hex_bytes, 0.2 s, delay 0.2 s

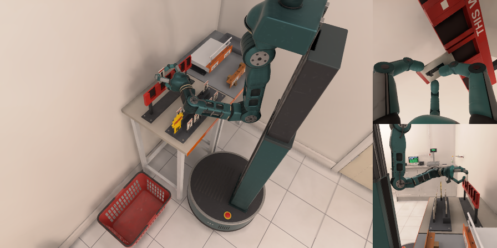R -95 860 913, -78 18 60, -47 47 -75, 36, tips 0 -32 137, 15 9 132, -25 14 137. Base. Camera 1086, 3 81 59, 100 -3 0

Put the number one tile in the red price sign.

806805803800800800DB1800800800800800800800800800800800800
